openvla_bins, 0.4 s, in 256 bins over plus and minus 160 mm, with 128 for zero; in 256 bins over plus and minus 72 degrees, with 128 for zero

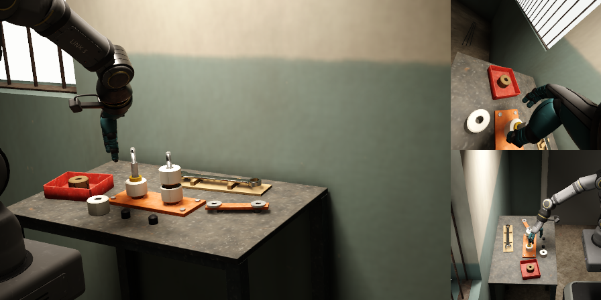R -226 3 1454, 7 96 29, -23 -26 94, 56, tips 12 5 104, 20 74 105, 5 74 105. Base. Camera 1319, -6 -96 -28

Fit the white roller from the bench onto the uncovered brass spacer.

109 161 122 127 110 122 178 128 128 128 128 128 128 128 128 128 128 128 128
